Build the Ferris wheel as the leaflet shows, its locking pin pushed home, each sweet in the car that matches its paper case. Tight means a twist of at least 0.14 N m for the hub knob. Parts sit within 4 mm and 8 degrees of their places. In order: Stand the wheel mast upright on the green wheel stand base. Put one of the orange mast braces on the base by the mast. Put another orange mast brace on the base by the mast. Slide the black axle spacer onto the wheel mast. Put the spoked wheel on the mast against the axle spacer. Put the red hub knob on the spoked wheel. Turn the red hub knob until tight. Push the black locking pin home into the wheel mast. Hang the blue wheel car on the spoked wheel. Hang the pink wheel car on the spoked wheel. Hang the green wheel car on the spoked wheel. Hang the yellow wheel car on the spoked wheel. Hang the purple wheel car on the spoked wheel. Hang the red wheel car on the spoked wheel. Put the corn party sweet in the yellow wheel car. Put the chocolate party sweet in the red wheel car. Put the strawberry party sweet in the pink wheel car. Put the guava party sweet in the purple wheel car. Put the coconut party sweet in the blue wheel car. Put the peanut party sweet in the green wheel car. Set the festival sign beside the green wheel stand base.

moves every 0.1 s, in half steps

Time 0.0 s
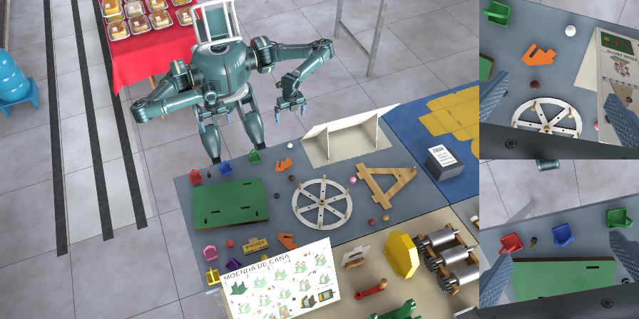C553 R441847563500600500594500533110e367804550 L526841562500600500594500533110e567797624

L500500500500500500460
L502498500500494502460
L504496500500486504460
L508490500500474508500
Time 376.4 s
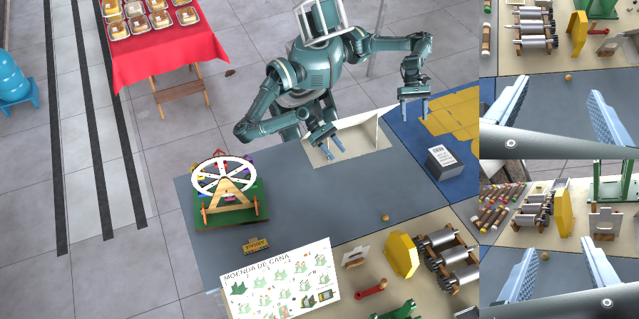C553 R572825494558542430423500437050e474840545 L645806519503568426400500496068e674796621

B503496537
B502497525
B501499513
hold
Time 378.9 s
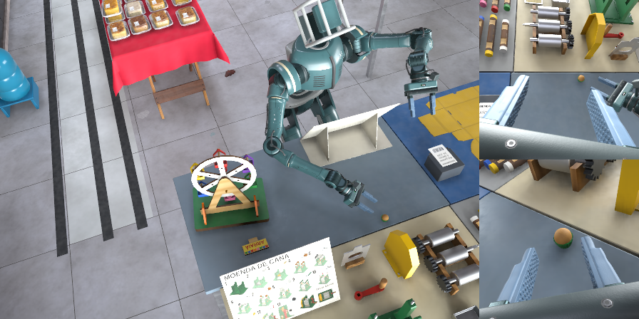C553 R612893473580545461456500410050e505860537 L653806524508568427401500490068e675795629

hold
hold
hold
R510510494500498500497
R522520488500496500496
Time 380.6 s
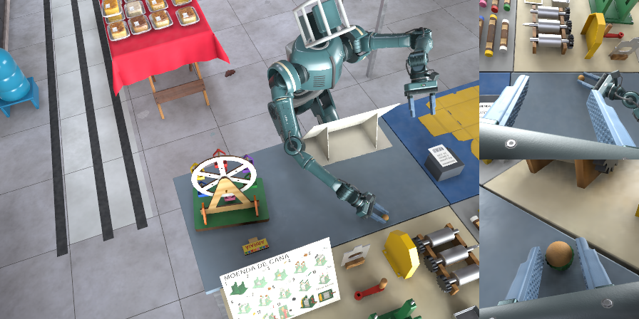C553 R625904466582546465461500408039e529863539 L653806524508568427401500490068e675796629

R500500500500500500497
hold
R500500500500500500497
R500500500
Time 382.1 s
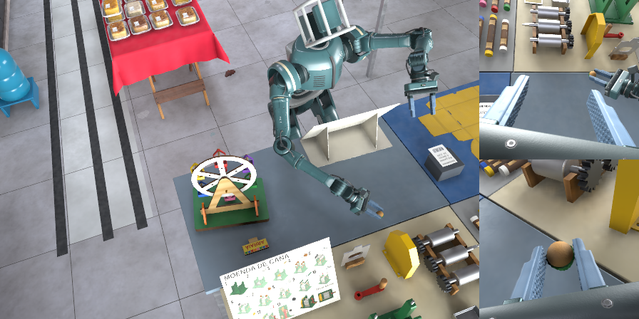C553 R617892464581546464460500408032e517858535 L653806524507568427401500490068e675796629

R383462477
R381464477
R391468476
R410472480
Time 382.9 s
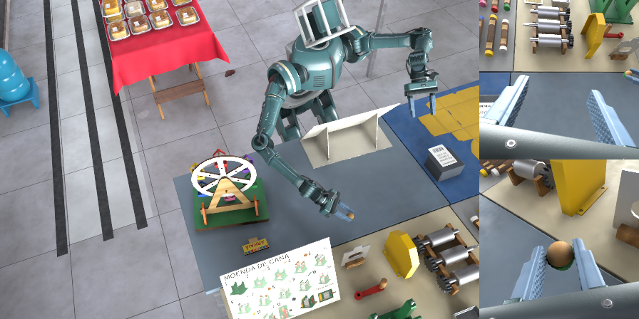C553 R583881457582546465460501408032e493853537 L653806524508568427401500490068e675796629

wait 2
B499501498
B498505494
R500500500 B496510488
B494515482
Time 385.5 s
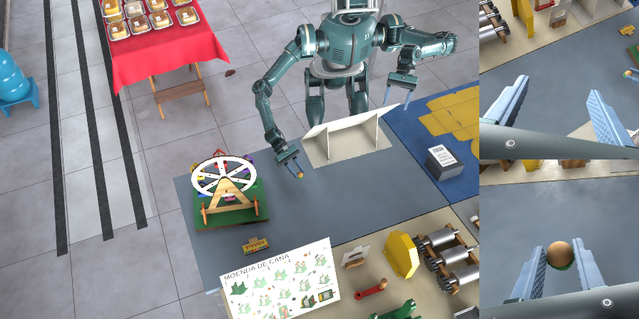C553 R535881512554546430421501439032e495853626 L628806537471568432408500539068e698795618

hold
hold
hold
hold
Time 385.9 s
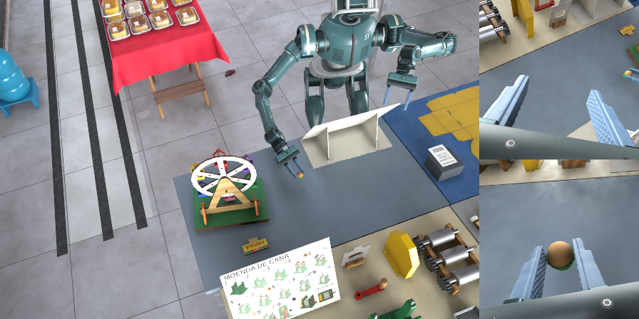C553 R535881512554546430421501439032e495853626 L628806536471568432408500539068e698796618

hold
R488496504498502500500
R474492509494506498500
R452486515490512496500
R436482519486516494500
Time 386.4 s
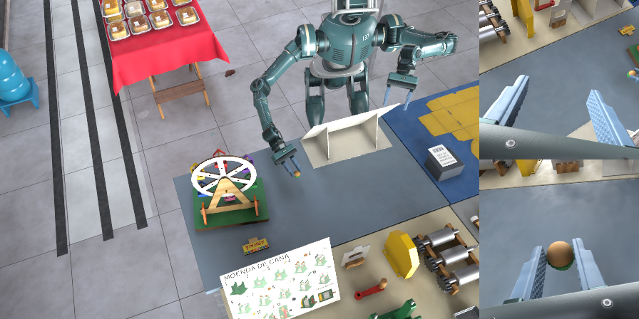C553 R530880513552542426418499443032e492853630 L628806536471568432408500539068e698796618

R414474522482522492500
R398470522478526492500
R386468516474528491500
R384470510472530491500
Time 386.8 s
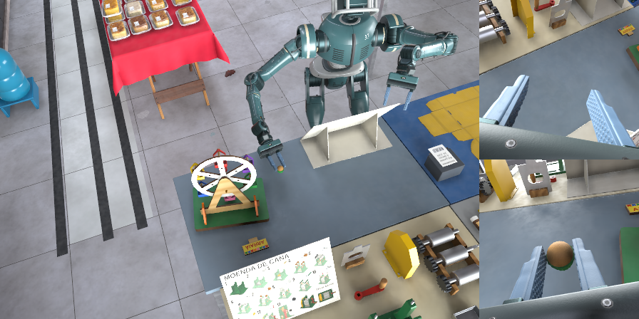C553 R509874517539527412409497459032e485854641 L628806536471568432408500539068e698796618

R382474503474530491500
R386476496474530491500
R400482492478526490500
R416488490482522492500
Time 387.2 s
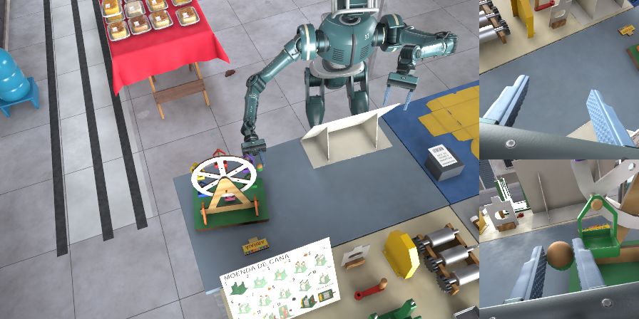C553 R486870517521509403402499479032e488863645 L628806536471568432408500539068e698796618

R440490491486516496500
R464494495490510498500
R484496496496506498500
R496500498
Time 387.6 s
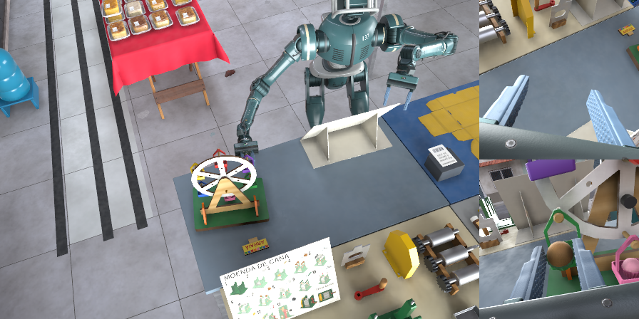C553 R477869516513501401401500487032e492867643 L628806536471568432408500539068e698796618

hold
hold
R500502488
R497502476500500498500
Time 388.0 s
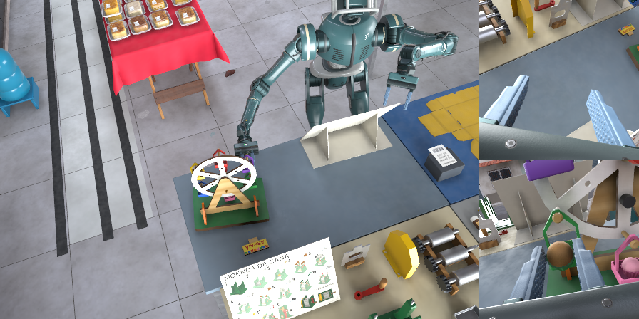C553 R477869515512501401401500488032e492866642 L628806536471568432408500539068e698796618

R499504466
R499504462500500498500
R501504460
R501504464
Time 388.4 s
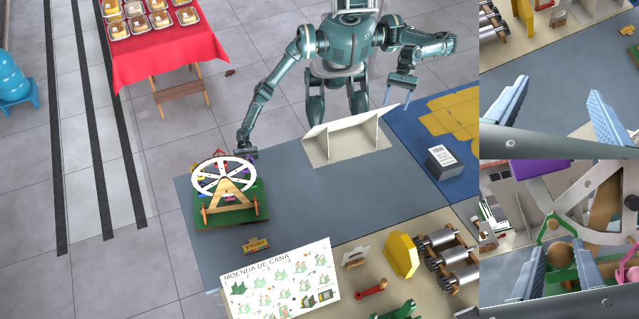C553 R477869507513501401401502487032e497865633 L628806536471568432408500539068e698795618

R501508474
R500514484
R502518492
R502516496
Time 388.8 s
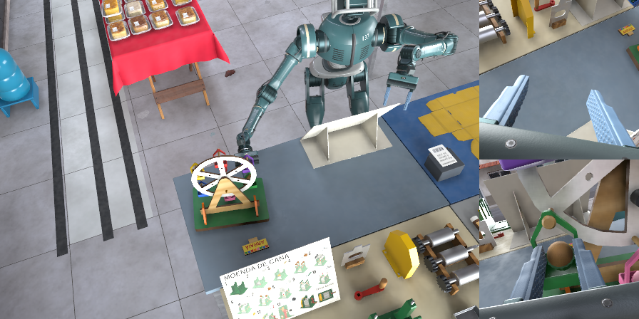C553 R478872503513501401401501487032e501863627 L628806536471568432408500539068e698795618

R500512500
hold
hold
hold
R502500500
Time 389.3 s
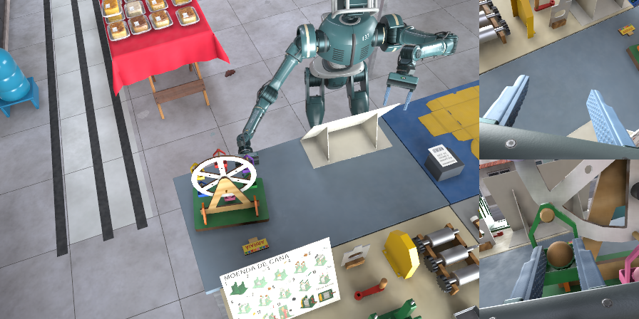C553 R478873503513501401401501487032e502864626 L628806536471568432408500539068e698796618

R502502502
hold
R500502500
hold
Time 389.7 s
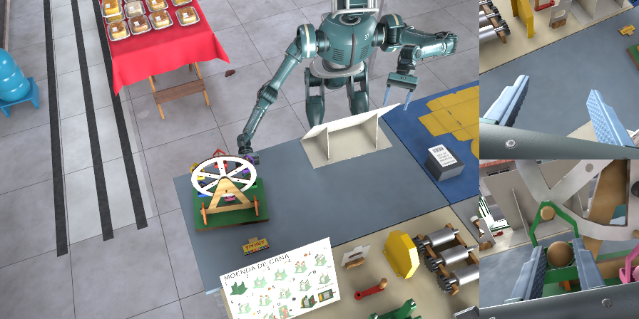C553 R478874504513501401401501487032e502864627 L628806536471568432408500539068e698796618

R500500500500500498508
hold
hold
hold
hold
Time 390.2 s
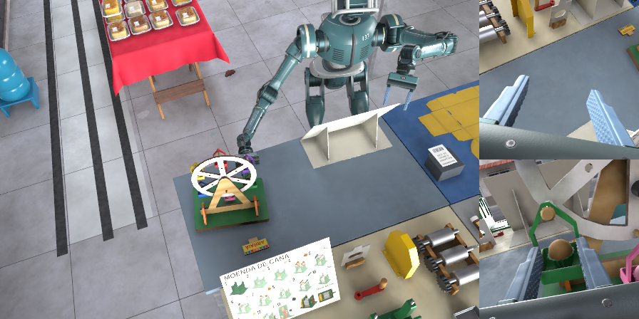C553 R478874504513501401401502487040e502864627 L628806536471568432408500539068e698796618

R500488502
R500476506502500502497
R500468506508500502500
R502470504514500500496
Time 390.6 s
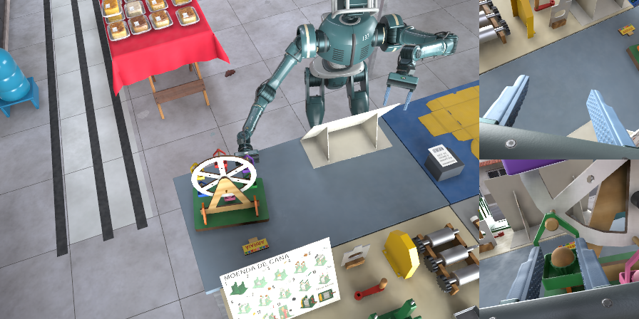C553 R478870504513503401401502487037e498863629 L628806536471568432408500539068e698796618

R502476502516500500500
R500486500514502500497
R500492494510502500500
R500498490504500500497
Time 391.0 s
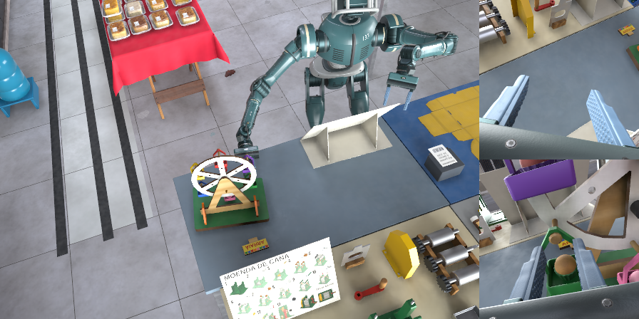C553 R478866504512513402401503489032e492856631 L628806536471568432408500539068e698796618

R500500490
R500502492500500500497
R502500494
R502500498500500500497
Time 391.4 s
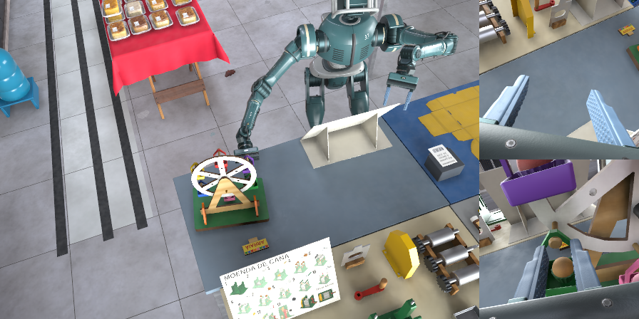C553 R478866502512513402401503488026e494856629 L628806536471568432408500539068e698796618

hold
hold
hold
hold
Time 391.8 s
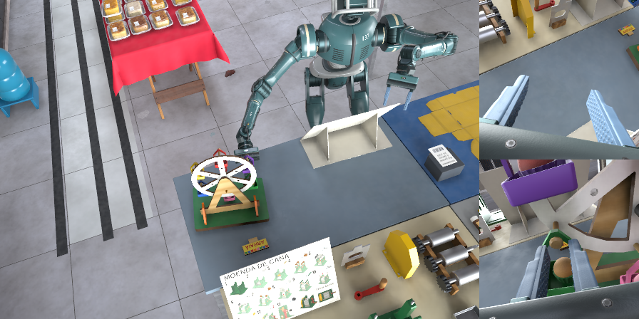C553 R478866502512513402401503488023e494856629 L628806536471568432408500539068e698796618

hold
R498500514
R495498530500500500540
R491490546500500502540
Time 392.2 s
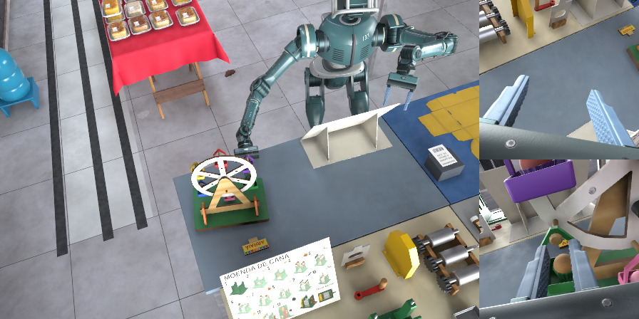C553 R478866505512514402401503488026e491856633 L628806536471568432408500539068e698796618

R489476550500500502538
R485446542
R479414530
R470392523500498500500
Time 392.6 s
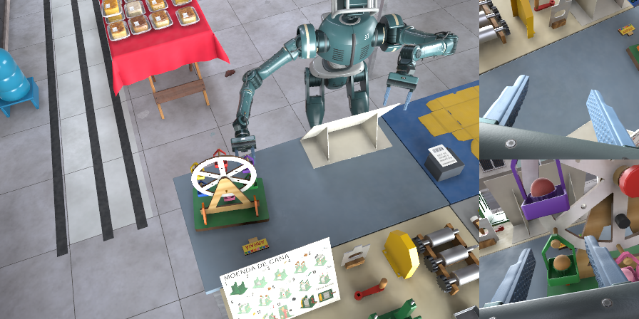C553 R475858513511514402401502489058e482849643 L628806536471568432408500539068e698796618

R466382521
R466378521
R464378523
R464378523
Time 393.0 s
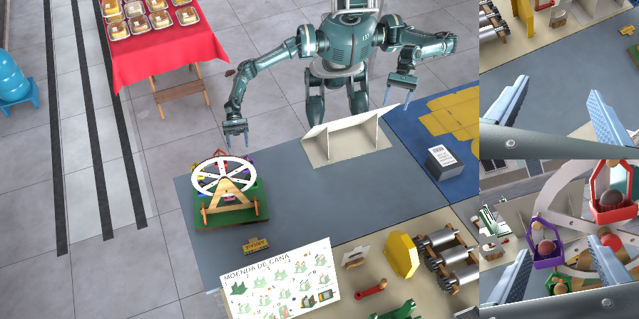C553 R467831519512514402401502488064e477836645 L628806536471568432408500539068e698796618

R464380521500502500500
R464380521
R466384519
R470398517
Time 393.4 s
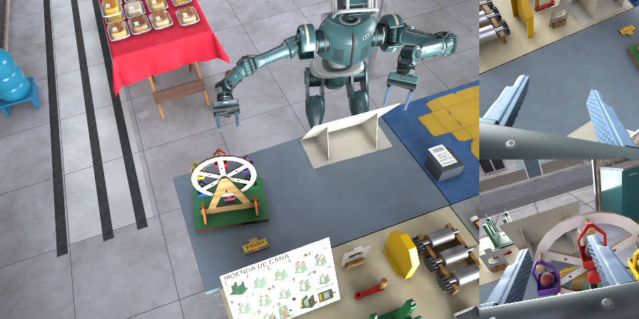C553 R460805523512514402401502488064e477828642 L628806536471568432408500539068e698796618

R474416515
R482442510
R488460506500502498500
R494482502
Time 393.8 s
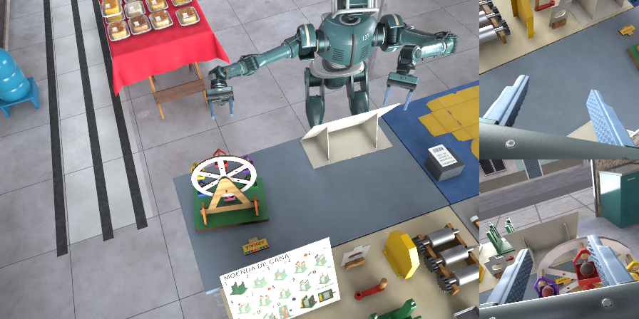C553 R456792526512514402401502488064e479823637 L628806536471568432408500539068e698795618

hold
hold
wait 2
B500498501
B500496502
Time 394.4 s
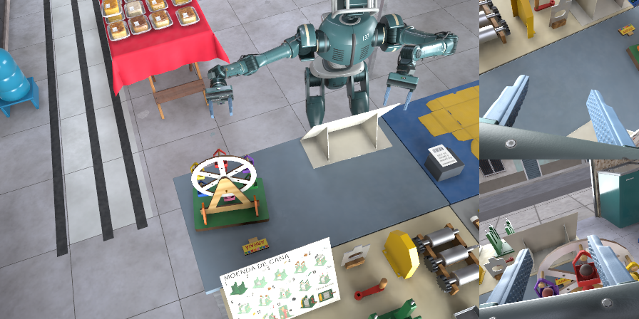C553 R456791526512514402401502488064e479823637 L628806536471568432408500539068e698796618

B500494503
B500493504
B500491505
B499489506
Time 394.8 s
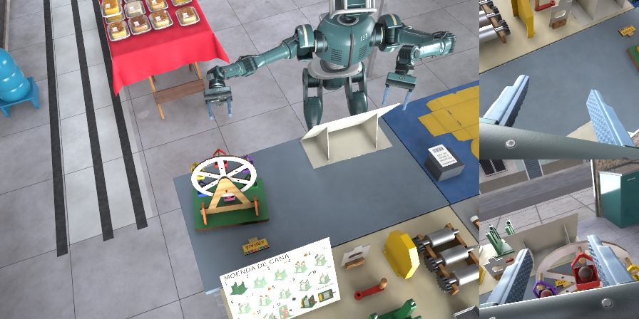C553 R455791524513514402401502487064e477823635 L627806537472568432408500538068e696796619

B499487507
B499485509
B500483510
B500481510
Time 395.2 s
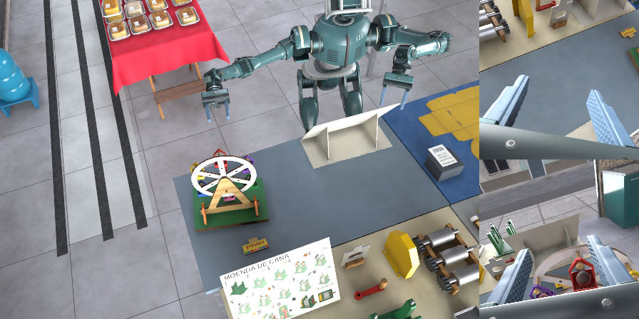C553 R453791520515514402401502485064e472823632 L625806537473568431407500536068e692796621

B500480511
B499479512
B499477513
B499475514
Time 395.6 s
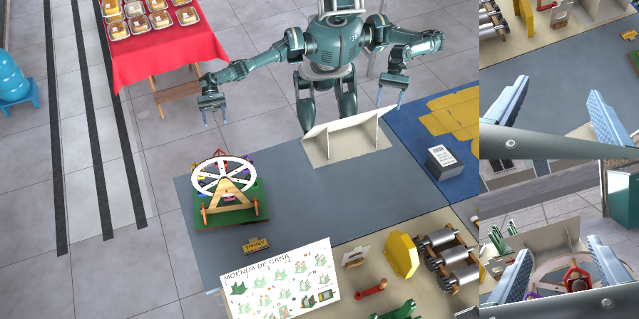C553 R450791514519514403402502481064e466823627 L621806537476568430405500533068e685796623

B500473515
B500472516
B499471516
B499469517
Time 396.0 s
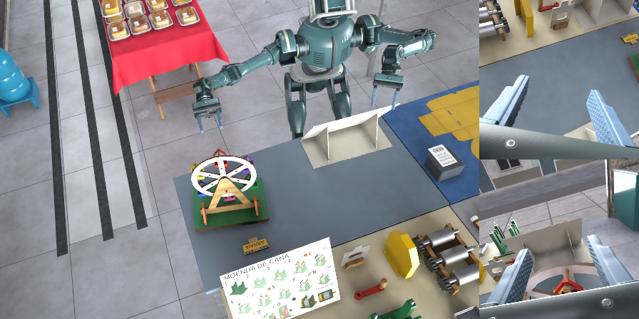C553 R446791507523514404403502477064e457823620 L616806537479568429404500528068e677796626

B499467518
B499467518
B499466519
B499465520
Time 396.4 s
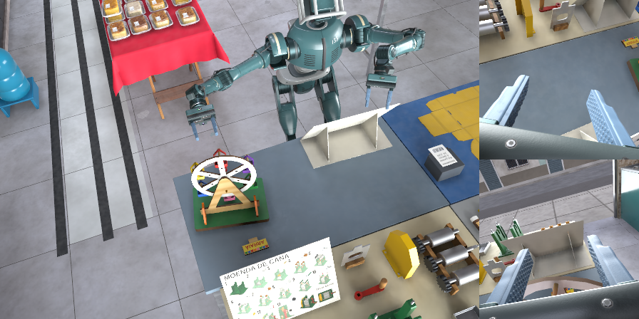C553 R442791498528514405404502472064e447823612 L610806538483568428403500523068e666796629

B500463521
B500462521
B499462521
B499461521
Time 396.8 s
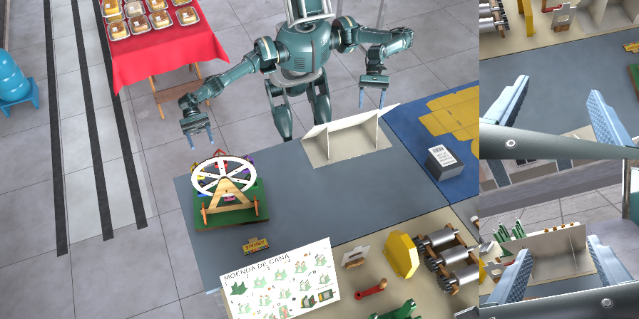C553 R438791487534514407406503466064e436823601 L604806537487568428401500517068e654796632

B499460522
B499459523
B499459523
B499458523
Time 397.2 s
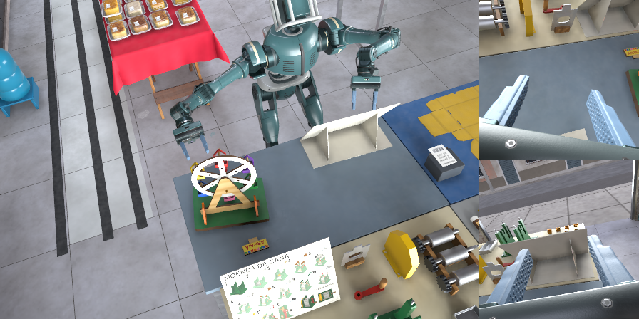C553 R435791476540514409408503460064e426823590 L597806536492568427401500511068e641796634

B500458524
B500458524
B499457524
B499457523
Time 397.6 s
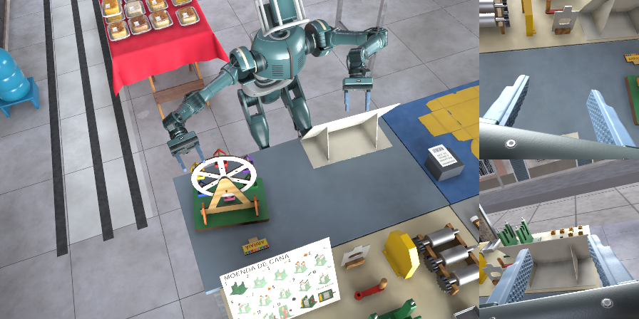C553 R433791463546514412411502454064e415823576 L590806535497568426400500504068e627796636

B499457523
B499458524
B499458524
B500458524
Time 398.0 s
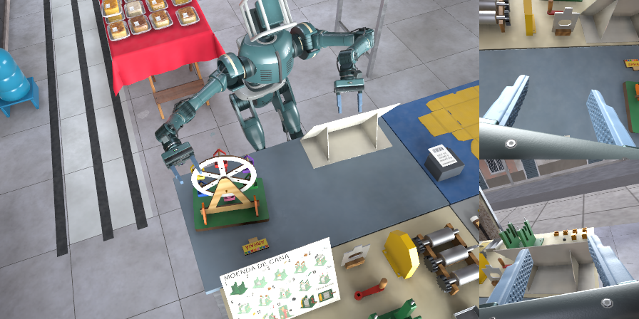C553 R431791451552514416415503448064e406823562 L583806533502568426400500497068e613796637

B500457523
B499458523
B499459523
B499459523
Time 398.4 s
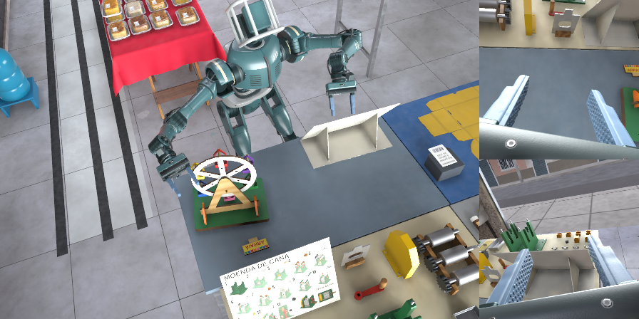C553 R430791439558514419418503442064e397823548 L576806531507568427400500490068e599796636

B499459523
B499460522
B500461522
B500462521
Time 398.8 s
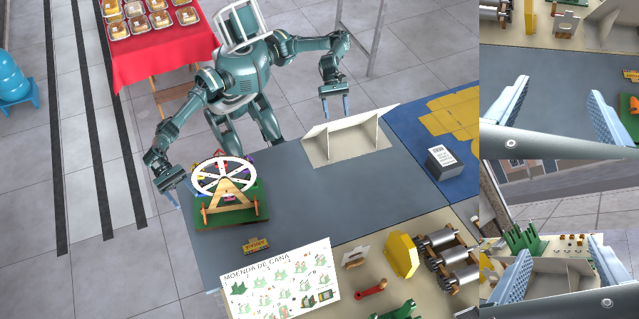C553 R430791427563514423422503437064e390823534 L570806528512568427401500484068e585796634

R502500500 B499463521
B499464520
B499465519
B499466518
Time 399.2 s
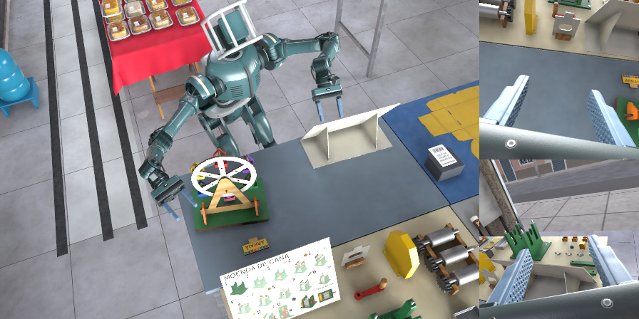C553 R430791416567514427426503433064e385823520 L564806526516568428402500478068e574796632

B499467518
B499469518
B500470517
B500472516
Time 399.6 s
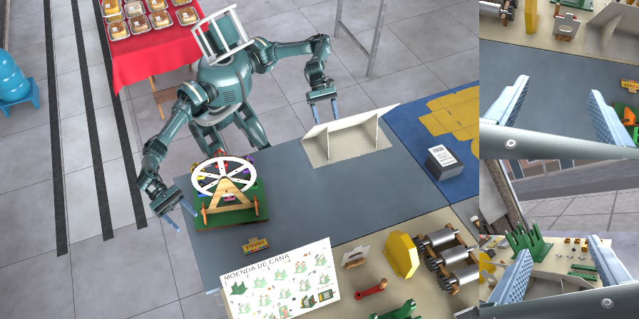C553 R432791407571514431430502429064e381823508 L559806523520568429404500473068e563796630

B499473515
B499474514
B499476513
B500478512
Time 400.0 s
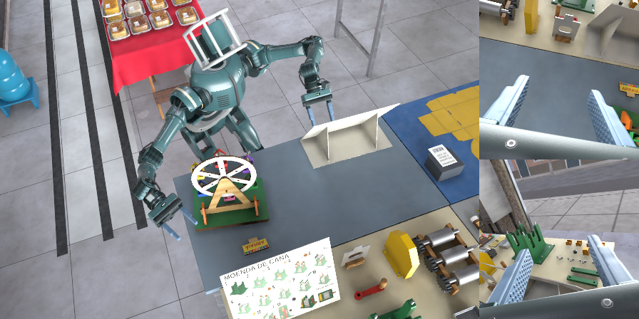C553 R432791399574514434433503426064e377823499 L555806521523568430405500469068e555796628

B500480512
B499481511
B499483510
B499484509
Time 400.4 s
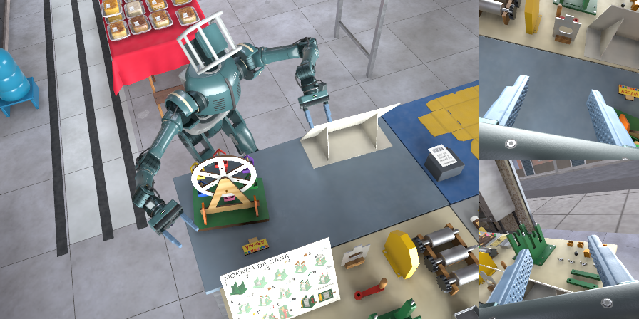C553 R434791394576514436435503424064e376823491 L553806519525568431406500466068e549796626

B500486507
B500488506
B500490505
B500492505
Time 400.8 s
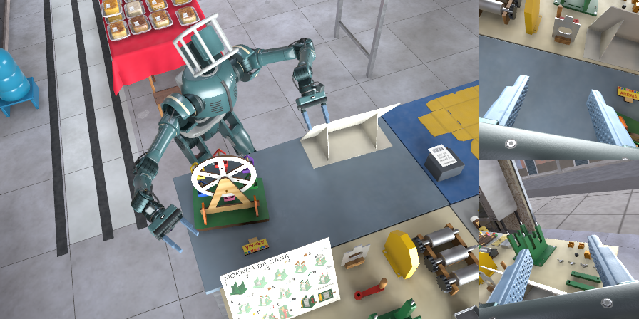C553 R435791390577514438437503423064e374823486 L551806517526568431407500464068e545796625

B500494504
B500496503
B499498501
hold
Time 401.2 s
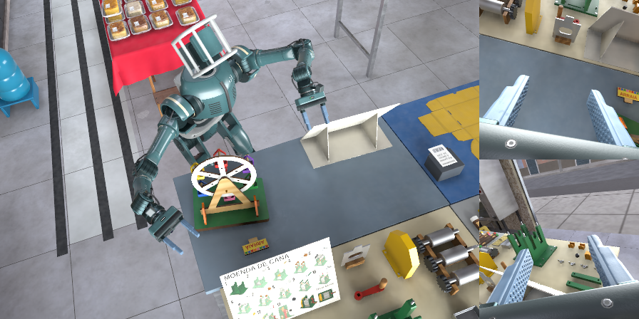C553 R435791388577514438437503422064e374823485 L551806517527568431407500463068e544796624

hold
hold
hold
R504512504508504498500
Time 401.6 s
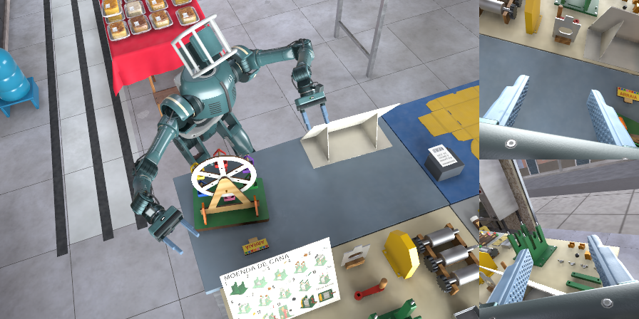C553 R435791389577514438437503422064e374823485 L550806517527568431407500463068e544796624

R508526510516508496500
R512548518530514495500
R517566524542520493500
R523584530554528491500
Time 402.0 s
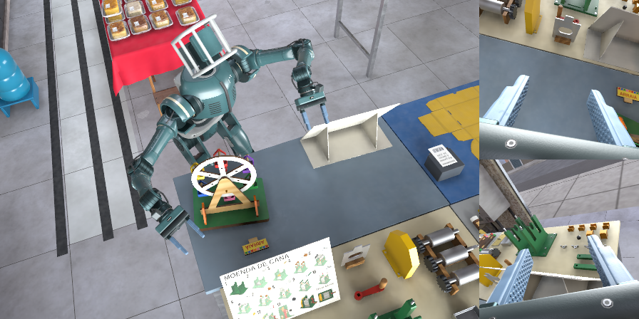C553 R438802393570527434429523433064e369824487 L550806517527568431407500463068e544796624

R527594535562530489500
R529600537564532487500
R529604539566534487500
R529604541566534487500
